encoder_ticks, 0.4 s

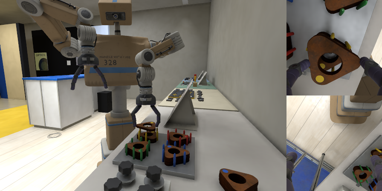R joints 128 27 -107 134 -67 24 107, 276 -188 267, 0 0 -100, 0 100 0, 126, tips 0 -74 146, 0 74 147. L joints 94 -5 -117 78 -64 9 -116, 382 54 89, 0 0 -100, -36 -93 0, 87, tips 0 53 146, 0 -50 147. Torso joints 615. Base. Camera 1074 -195 352, -93 32 -17, 32 95 0
3499,2350,831,3571,1285,2323,3268,126,0,-74,146,0,74,147,3121,1986,721,2941,1317,2150,726,87,0,53,146,0,-50,147,615,0,0,2048

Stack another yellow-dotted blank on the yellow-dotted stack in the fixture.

3499,2350,831,3571,1285,2323,3268,126,0,-74,146,0,74,147,3119,1990,719,2943,1319,2147,725,72,0,32,145,0,-19,143,615,0,0,2048
